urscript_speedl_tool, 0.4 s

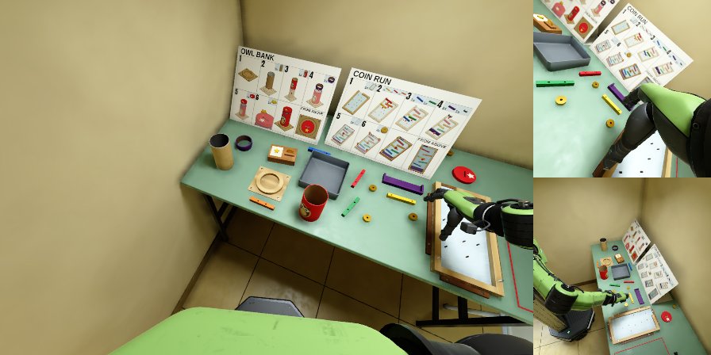R 483 595 266, 0 100 0, 9 0 100, 96, tips 15 -12 123, 23 106 124, 6 106 125, -10 40 66. Base. Camera 722, 0 83 56, 100 0 0

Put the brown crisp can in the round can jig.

speedl(in_tool([0.001, 0.000, 0.001, 0.00, 0.00, 0.00]), a=5)
rq_move(0)
set_thumb([0.000, 0.000, 0.000])
set_index([0.000, 0.000, 0.000])
set_middle([0.000, 0.000, 0.000])
set_ring([0.000, 0.000, 0.000])
set_base([-0.016, -0.002, 0.592])
